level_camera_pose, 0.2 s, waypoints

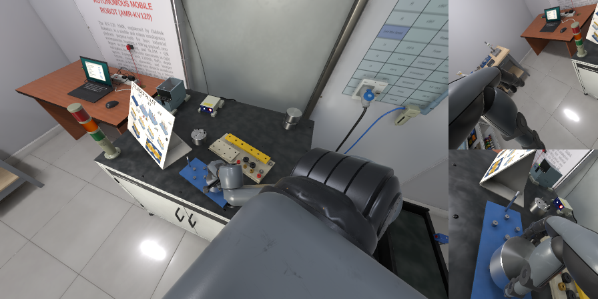R -38 664 370, -1 100 2, -40 -2 91, 81, tips 16 -3 124, 28 93 125, 6 94 125, -14 43 56. L -544 121 -104, 0 100 0, 73 0 -68, 96, tips 17 13 122, 29 -106 123, 6 -107 125, -18 -107 121. Base. Head -47 51. Camera 755, 0 78 63, 100 0 0
R491666343499600502460498591081t500500500i500500500m500500500r500500500 L364530224500600500573500432096t500500500i500500500m500500500r500500500 B500500500 E500500

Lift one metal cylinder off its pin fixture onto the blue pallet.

R491665342499600502460497591066t502529501i499484500m499486499
